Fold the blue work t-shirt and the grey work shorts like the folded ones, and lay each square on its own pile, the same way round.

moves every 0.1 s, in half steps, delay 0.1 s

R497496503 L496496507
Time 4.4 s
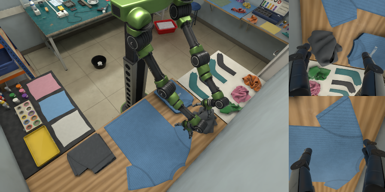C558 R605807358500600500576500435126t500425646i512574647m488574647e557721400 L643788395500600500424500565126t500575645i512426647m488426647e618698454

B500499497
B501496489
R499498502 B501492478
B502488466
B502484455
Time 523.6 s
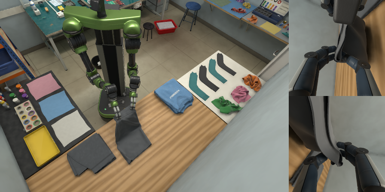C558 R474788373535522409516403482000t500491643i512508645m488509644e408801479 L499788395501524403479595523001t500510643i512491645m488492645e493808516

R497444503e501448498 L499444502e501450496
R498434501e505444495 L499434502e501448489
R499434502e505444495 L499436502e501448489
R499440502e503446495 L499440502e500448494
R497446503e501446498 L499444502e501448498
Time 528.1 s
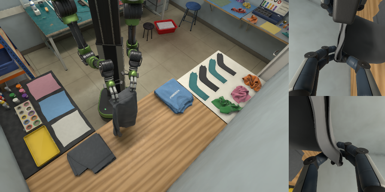C558 R474723373535523409516403482000t500491643i512508645m488509644e408735479 L499723396501524403479595523001t500510643i512491645m488492645e493742516

hold
hold
hold
hold
hold
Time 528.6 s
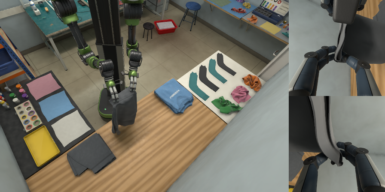C558 R474723373535523409516403482000t500491643i512508645m488509644e408735479 L499723396501524403479595523001t500510643i512491645m488492645e493742516

hold
hold
hold
hold
hold
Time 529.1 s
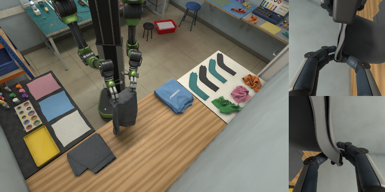C558 R474723373535523409516403482000t500491643i512508645m488509644e408735479 L499723396501524403479595523001t500510643i512491645m488492645e493742516

hold
hold
hold
hold
hold
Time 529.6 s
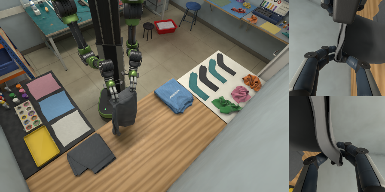C558 R474723373535523409516403482000t500491643i512508645m488509644e408735479 L499723396501524403479595523001t500510643i512491645m488492645e493742516

hold
hold
hold
hold
hold
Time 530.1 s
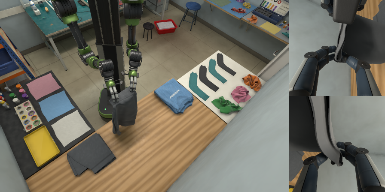C558 R474723373535523409516403482000t500491643i512508645m488509644e408735479 L499723396501524403479595523001t500510643i512491645m488492645e493742516

hold
hold
hold
hold
hold
hold
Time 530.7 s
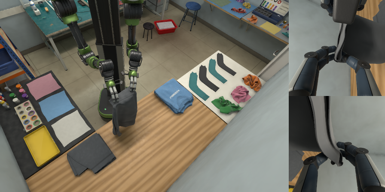C558 R474723373535523409516403482000t500491643i512508645m488509644e408735479 L499723396501524403479595523001t500510643i512491645m488492645e493742516

hold
hold
hold
hold
hold
B504502500
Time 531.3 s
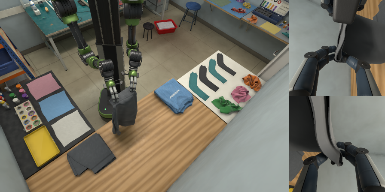C558 R474723373535523409516403482000t500491643i512508645m488509644e408735479 L499723396501524403479595523001t500510643i512491645m488492645e493742516

B511505499
B522510497
B531514496
B540518495
B547521494
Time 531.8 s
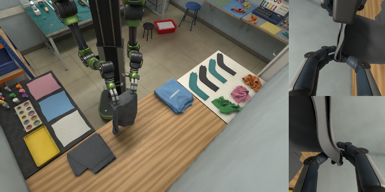C558 R476722367535522409516403483000t500491643i512508645m488509644e411735471 L501723389500523403480595523001t500510643i512491645m488492645e497742508

Ri500486493 B553524493
B556526493
B558527493
B558526493
B556525493
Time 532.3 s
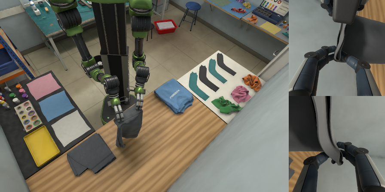C558 R485723337533523408515403482000t500491643i512508645m488509645e422735445 L511724359498524403480595524001t500510643i512491645m488492645e509742480

B552523494
B547521494
B540518495
B531515496
B522510498
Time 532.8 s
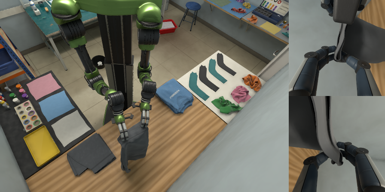C558 R493724310531523408515403481000t500491643i512508645m488509645e432735420 L520724331496524403481595524001t500510643i512491645m488492645e520742453

B512506499
hold
hold
hold
hold
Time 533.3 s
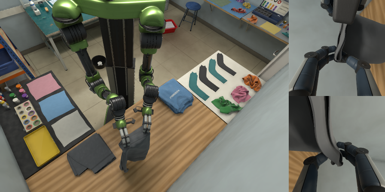C558 R495723305530522407515403481000t500491643i512508645m488509645e435735414 L522723326495524403481595524001t500510643i512491645m488492645e522742447

hold
hold
hold
hold
hold
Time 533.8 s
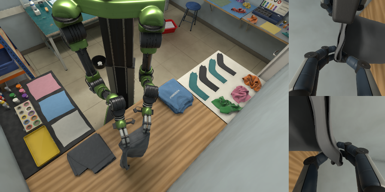C558 R495724304530523407515403481000t500491643i512508645m488509645e435735413 L522724325495524403481595524001t500510643i512491645m488492645e522742446

hold
hold
hold
hold
hold
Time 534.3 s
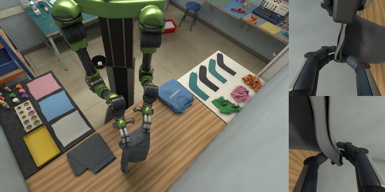C558 R495723305530522407515403481000t500491643i512508645m488509645e435735414 L522723326495524403481595524001t500510643i512491645m488492645e522742446

hold
hold
hold
hold
hold
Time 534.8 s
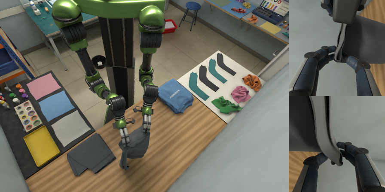C558 R495723305530523407515403481000t500491643i512508645m488509645e435735414 L522723325495524403481595524001t500510643i512491645m488492645e522742446

hold
hold
hold
hold
hold
